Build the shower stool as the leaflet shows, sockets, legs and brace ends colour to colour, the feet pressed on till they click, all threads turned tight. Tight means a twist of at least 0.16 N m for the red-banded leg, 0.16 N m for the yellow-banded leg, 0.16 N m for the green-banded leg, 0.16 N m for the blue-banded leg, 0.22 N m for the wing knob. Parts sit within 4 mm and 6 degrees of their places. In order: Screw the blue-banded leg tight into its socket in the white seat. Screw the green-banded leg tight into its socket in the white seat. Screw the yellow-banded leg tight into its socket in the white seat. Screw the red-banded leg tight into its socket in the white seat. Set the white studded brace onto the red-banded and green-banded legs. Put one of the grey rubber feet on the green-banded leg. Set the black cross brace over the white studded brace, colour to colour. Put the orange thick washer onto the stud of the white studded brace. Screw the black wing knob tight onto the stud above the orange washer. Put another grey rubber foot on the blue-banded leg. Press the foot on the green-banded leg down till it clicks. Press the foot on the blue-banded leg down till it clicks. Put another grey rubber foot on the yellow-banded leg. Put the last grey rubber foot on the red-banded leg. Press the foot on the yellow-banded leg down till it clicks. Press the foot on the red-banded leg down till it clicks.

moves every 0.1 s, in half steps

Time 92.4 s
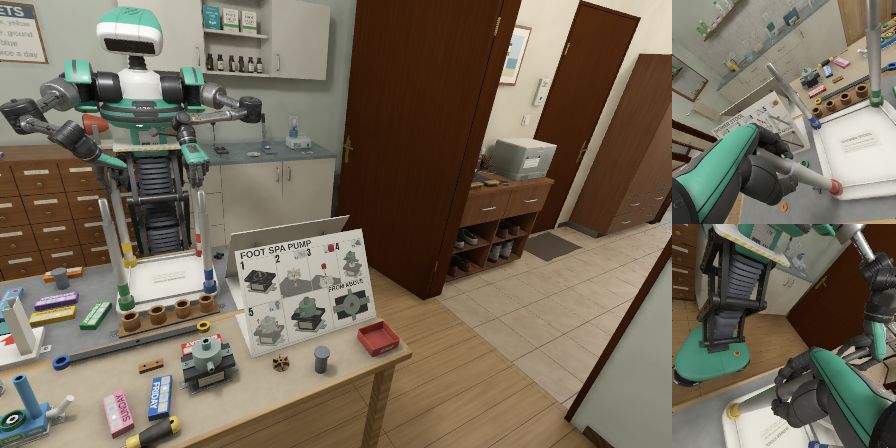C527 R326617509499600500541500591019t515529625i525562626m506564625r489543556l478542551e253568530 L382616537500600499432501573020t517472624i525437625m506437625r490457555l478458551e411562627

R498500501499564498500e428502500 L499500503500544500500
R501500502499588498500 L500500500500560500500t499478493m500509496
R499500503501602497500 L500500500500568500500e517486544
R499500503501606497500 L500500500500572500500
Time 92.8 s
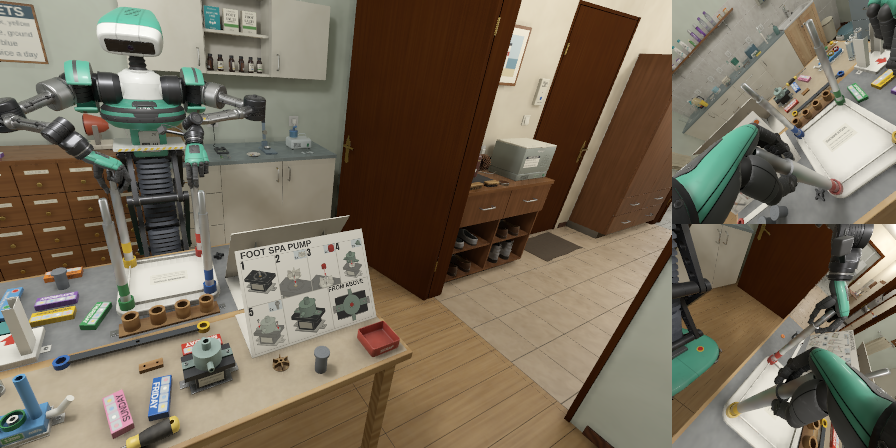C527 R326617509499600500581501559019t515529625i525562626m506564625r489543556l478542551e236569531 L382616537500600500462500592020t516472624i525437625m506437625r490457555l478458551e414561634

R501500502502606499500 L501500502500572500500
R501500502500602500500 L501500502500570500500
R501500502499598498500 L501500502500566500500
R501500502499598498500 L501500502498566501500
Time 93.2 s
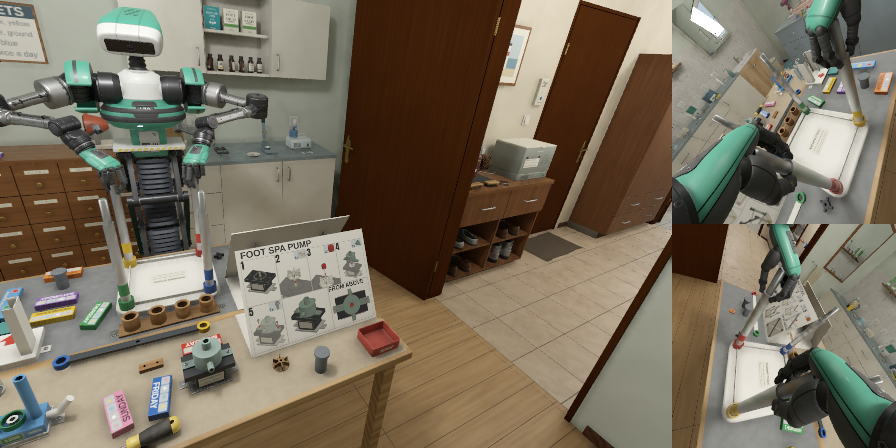C527 R326617509500600500598500482019t514529625i525562626m506564625r489543556l478542551e223567534 L382616537501600500515500599020t515471624i525437625m506436625r490457555l478458551e416560639

R503500501500598500500 L500500500499566503500
R503500501500600500500 L500500500501568502500
R503500501498602501500 L500500500500570500500
R502500499498606501500 L500500500500570500500
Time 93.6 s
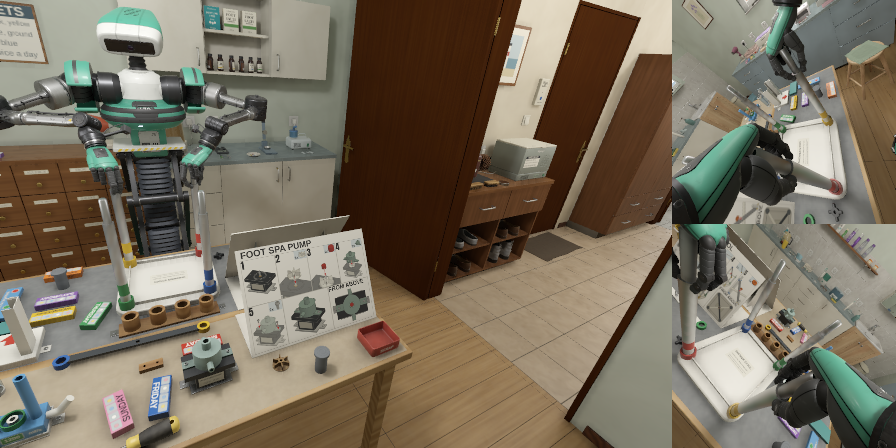C527 R326617509500600501563501422019t514529625i525562626m506564625r489543556l478542551e224568534 L382616537500600500560500580020t515472624i525437625m506437625r490457555l478458551e415562637

R503500498498606501500 L500500500500572500500e485512460
R503500498498606501500 L500500500500572500500
R502500499499608503500 L500500500500572500500
R502500499499608503500 L500500500500572500500
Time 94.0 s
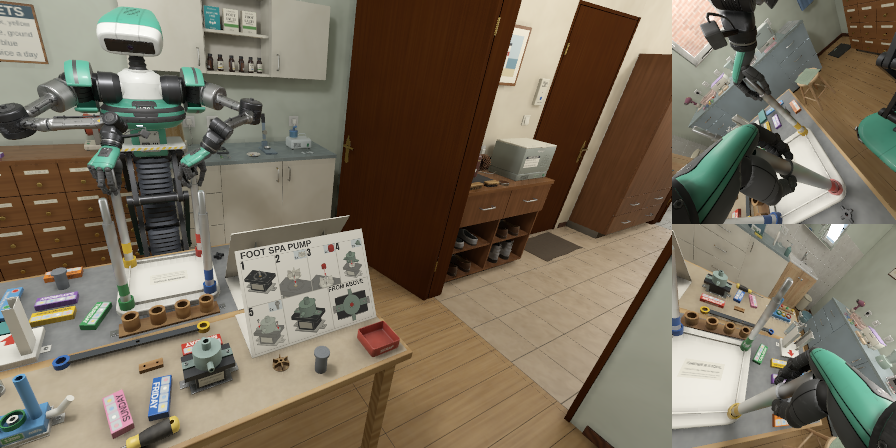C527 R327617509501600501492501400019t514529625i525562626m506564625r489543556l478542551e240574532 L382616537500600500591500541020t515472624i525437625m506437625r490457555l478458551e411564627

R502500499499604503500t506524492e599514501 L500500500500570500500e470500438
R503502501501598502500e587458490 L500500500499566498500
R502502499501596502500e583408483 L500500500499566498500t502479493m499510496
R499500498499600503500e583394490 L500500500500568500500
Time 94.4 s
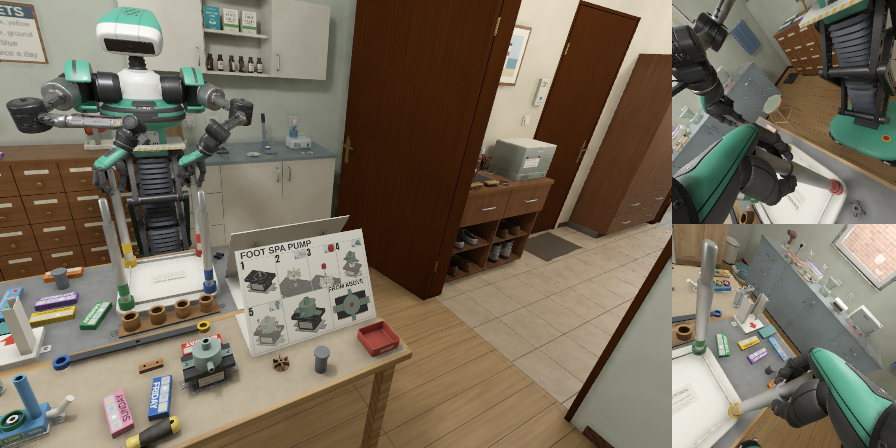C527 R327617509501600500430501428019t514529625i525562626m506564625r489543556l478542551e258567530 L382616537500600500600500495020t515472624i525437625m506437625r490457555l478458551e405564615

R499500498501604504500e580416504 L500500500500570500500
R499500498501608502500e574440513 L500500500500572500500
R499500498501596502500e559462516 L499500498501564497500
R499498498501566502500 L497500499501544497500
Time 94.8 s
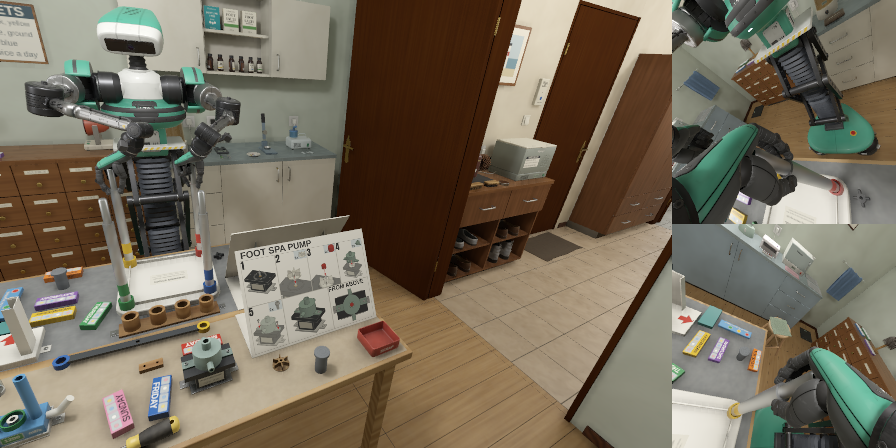C527 R327618508500600499401500489019t515529625i525562626m506564625r489543556l478542551e272554531 L382616537500600500587500450020t516472624i525438625m505437625r490457555l478458551e395562603

R499498498500540500500e523496506 L498500501499526498500
R502502503503526501500e523468509 L500500500500518500500
R502502503503524501500 L500500500502516499500
R501502502500524500500e548400532 L500500500501516497500
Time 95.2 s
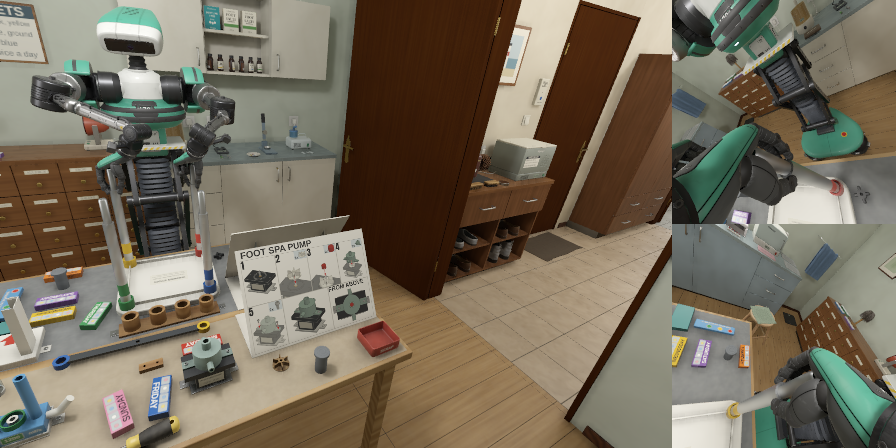C527 R326618509500600500400500509019t516529625i525562626m506564625r489543556l478542551e276550533 L382616537500600500579501439019t516472624i525438625m505437625r490457555l478458551e391561599

R497500499500526500500i496484494e558396540 L500500500499516498500
R497498495499530498500e555414542 L500500500500518500500
R499498496500528500500t501524492m500491497e541462532 L501500502500516500500
R501498497500516500500 L500500500499510498500
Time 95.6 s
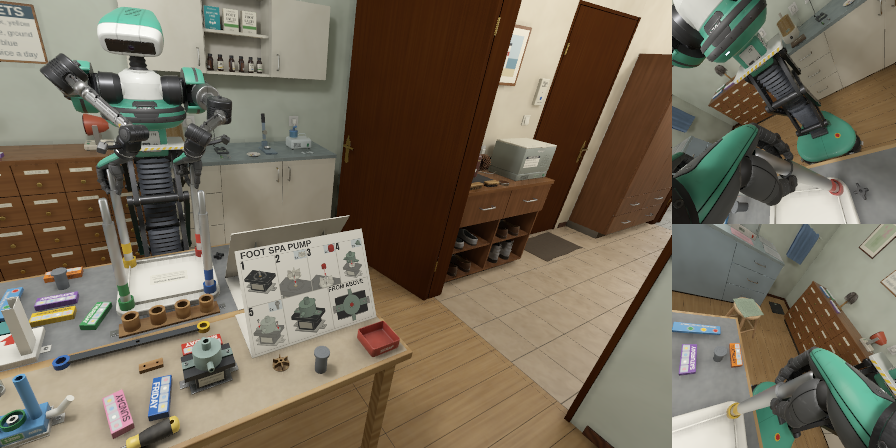C527 R326618509500600500403500525019t517529625i524563626m505564625r489543556l478542551e286535540 L382616537500600500572500431019t516472624i525438625m505437625r490457555l478458551e388561597

hold
hold
R500500500 L500500500500500500500
hold
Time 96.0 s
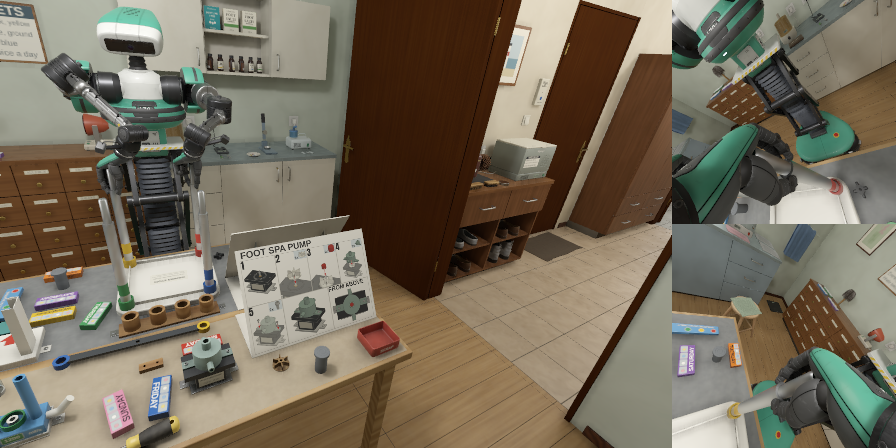C527 R326618508500600499404500528019t516529625i523563626m505564625r489543556l478542551e287534540 L382616537500600500571500430019t516472624i525438625m505437625r490457555l478458551e388561597

hold
Rt502518494i498488496m500493497 L500500500t500484495i498508497m501507497
Rt501506499i500496499m500497499 Lt500494499i499503499m500502499
Rt500499500i500501500m500501500 Lt500501500i500499500m500499500
Rt500499500i500501500m500501500 Lt500501500i500499500
Rt500499500i499502500m500502500 Lt500501500i500498500m500498500
